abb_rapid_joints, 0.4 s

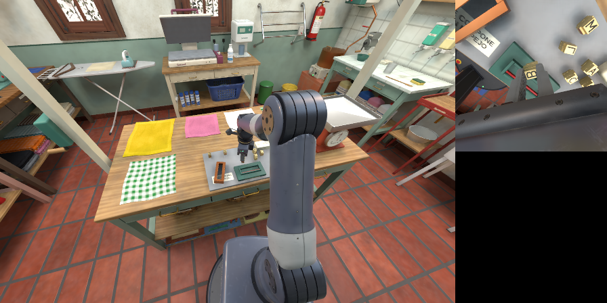R joints -12 41 82 0 57 -67, 532 104 93, 0 0 -100, 98 -18 0, 19. Torso joints 535. Base. Camera 20 158 699, 67 3 -74, 5 -100 0
MoveAbsJ [-12.4,41.0,81.8,-0.2,57.2,-67.3], vmax, fine, tool0;
g_MoveTo 19.1;
Set_torso [534.5];
Set_base [0.0,0.0,0.0];

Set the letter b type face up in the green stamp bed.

MoveAbsJ [-5.0,37.7,88.6,-0.6,53.7,-100.1], vmax, fine, tool0;
g_MoveTo 11.3;
